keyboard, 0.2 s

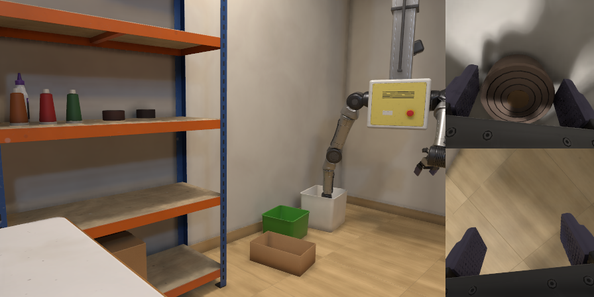R 1229 421 2017, -8 86 51, 99 0 16, 94. L 727 826 2325, 1 98 22, 100 0 -5, 94. Base. Camera 871, 0 14 99, 100 0 0

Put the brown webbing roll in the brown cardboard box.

L> r17
